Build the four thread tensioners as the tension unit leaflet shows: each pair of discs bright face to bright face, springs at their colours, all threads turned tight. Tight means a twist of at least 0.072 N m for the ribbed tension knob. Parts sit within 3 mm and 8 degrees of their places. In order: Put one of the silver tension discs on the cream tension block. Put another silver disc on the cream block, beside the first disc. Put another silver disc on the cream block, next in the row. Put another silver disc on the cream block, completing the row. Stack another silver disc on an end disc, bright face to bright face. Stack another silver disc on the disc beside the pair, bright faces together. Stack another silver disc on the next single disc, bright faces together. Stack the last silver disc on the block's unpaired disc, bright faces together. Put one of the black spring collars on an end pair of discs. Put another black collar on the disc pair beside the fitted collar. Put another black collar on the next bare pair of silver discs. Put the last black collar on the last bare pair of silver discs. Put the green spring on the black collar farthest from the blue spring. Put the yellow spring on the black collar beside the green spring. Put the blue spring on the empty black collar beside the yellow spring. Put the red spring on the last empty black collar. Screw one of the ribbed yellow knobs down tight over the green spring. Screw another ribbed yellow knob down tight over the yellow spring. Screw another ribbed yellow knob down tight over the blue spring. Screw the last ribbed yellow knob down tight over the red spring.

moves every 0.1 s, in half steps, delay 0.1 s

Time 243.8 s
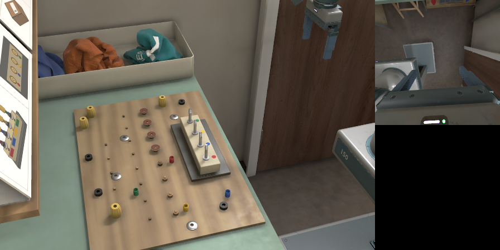C539 R597654532499600500472499596110e663567481

hold
R500494500
R500482500e500482500
R500464500e500464500
R500450500e500452500
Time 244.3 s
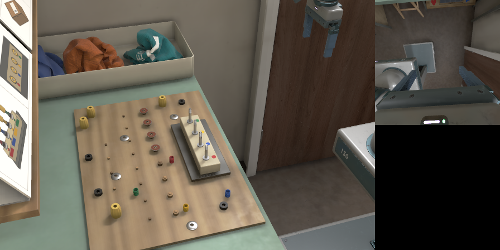C539 R597651532499600500472499596110e663566481

R500444500e504454499
R500448500e503456501
R500456500e500456500
R500460500e497456499
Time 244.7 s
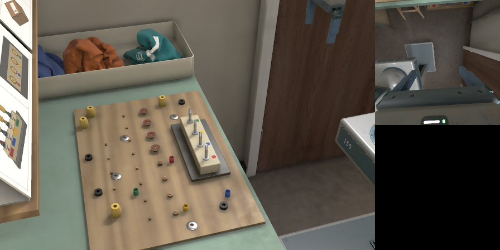C539 R597639532499600500472499596110e663554481

R500468500e496456501
R500482500e494468502
hold
hold
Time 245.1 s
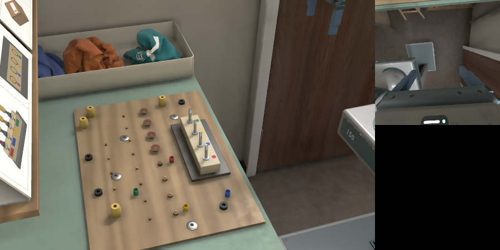C539 R597635532499600500472499596110e662548481

hold
hold
hold
B501500498
B502500493
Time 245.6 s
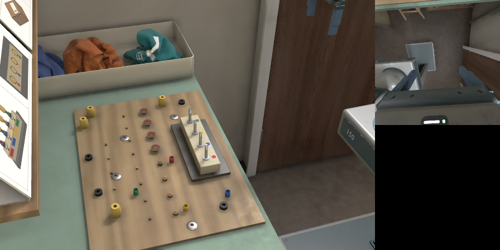C539 R597635532499600500472499596110e663548481

B505500485
B508500475
R500500500 B512500465
B515499457
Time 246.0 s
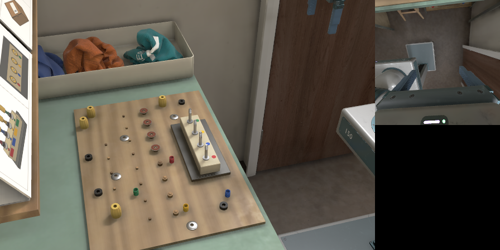C539 R597635535499600500477499597110e660548480

B517499449
B519499442
R501500502 B522499436
B524498430
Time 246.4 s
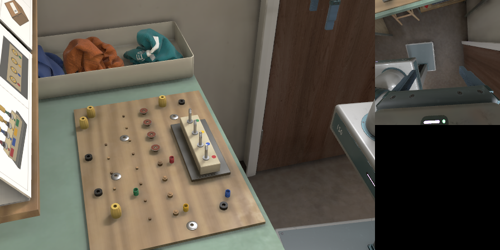C539 R599635542499600501491499600110e653548479

B526498425
B527498420
B529498418
B530498413
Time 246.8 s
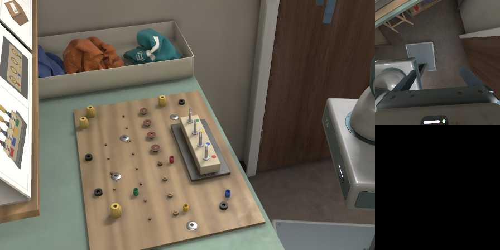C539 R603635551499600501510499600110e645548479

B530497411
B530497410
B530497411
B530497414
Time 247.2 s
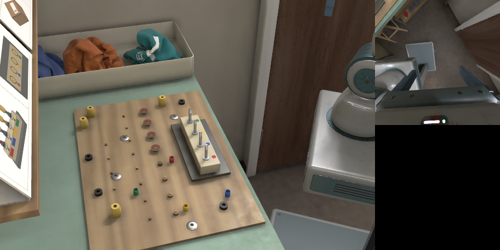C539 R612635563500600501537499593110e631548482

B530497415
B529498418
B527498422
B526498425
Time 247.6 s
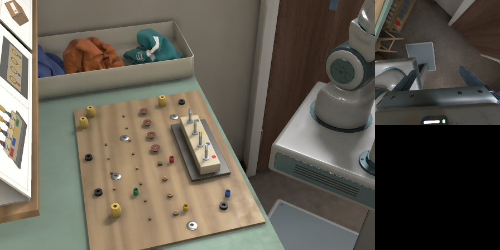C539 R620635570500600501556499583110e623548486

B524498429
B522498437
B519498444
B517499452
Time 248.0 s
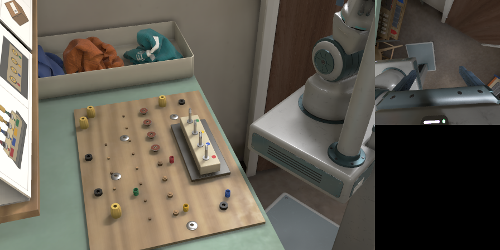C539 R631635575500600501572499569110e615548493

B514499459
B511499467
B508499475
R500500500 B505499484
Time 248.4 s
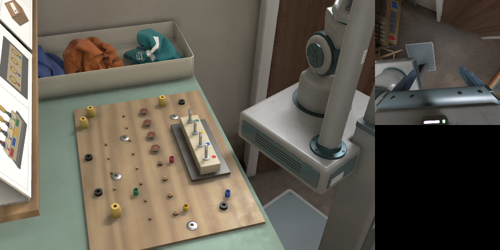C539 R636635577500600501580499561110e612548497

R498500501
hold
hold
B500500500
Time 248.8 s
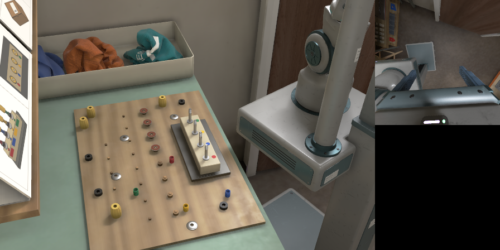C539 R637635577500600501581499559110e611548498

R492502506500498500500
R473506518501492497500
R443512533501484497500
R409520548501474494500
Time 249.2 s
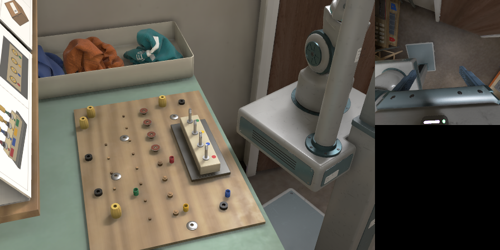C539 R633636579501600501579498562110e611548500

R375530554501466494500
R341538550502458496500
R310548535502452496500
R289556510503448498500
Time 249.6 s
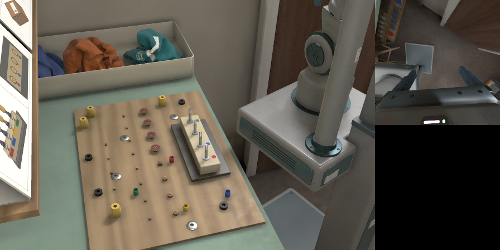C539 R607642589504600503561495579110e605547510

R274564482502444499500
R274570445500442500500
R283574411499442503500
R303576381498444504500
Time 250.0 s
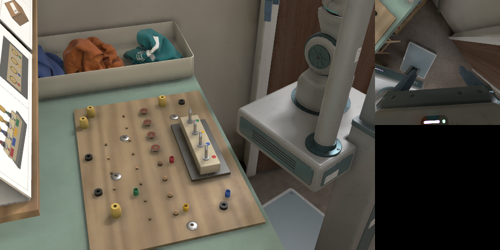C539 R562655584505600505526494596110e593547518

R332572359496448505500
R364566353493452504500
R398556357493458504500
R428546373493466504500
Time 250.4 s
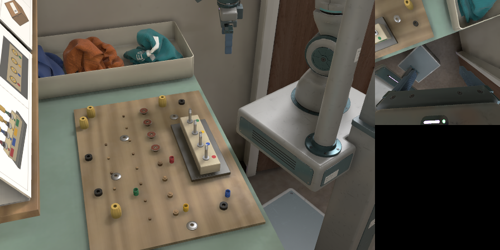C539 R530669556502600503491497600110e580550520

R453536397494474502500
R472524429494484502500
R487512463497492502500e486502490
hold
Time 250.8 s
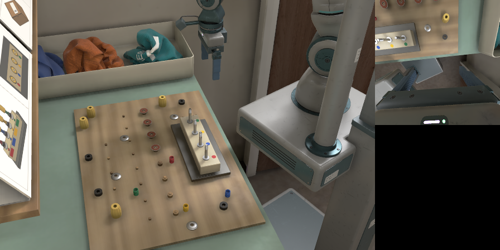C539 R521676538501600500475500597110e574551519

hold
hold
R500500500
R499500498500500500460
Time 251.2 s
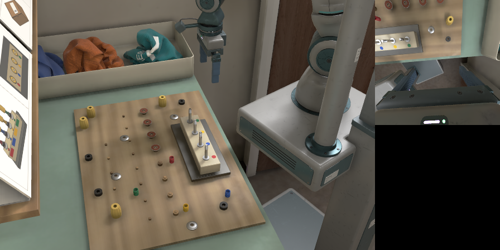C539 R521676537500600500474500597110e574551518

R489510495500500500460
R475524490500500500460
R455544482500498500464
R436558475
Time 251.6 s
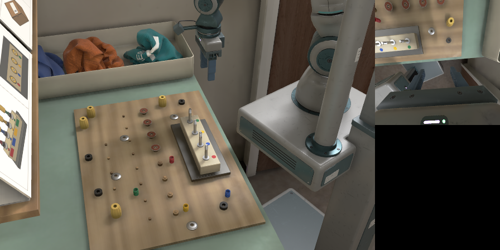C539 R517679536500600500474500597050e568553520

R427570469
R423572467500500500500
R430570470
R436564473
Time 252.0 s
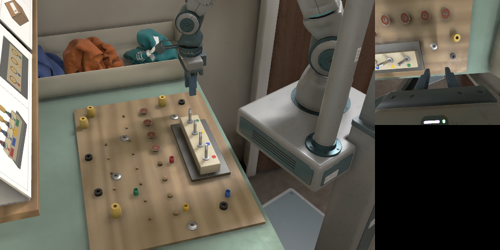C539 R502693529500600500474500596038e548563521

R452552482
R470538487
R487524494
R496516498
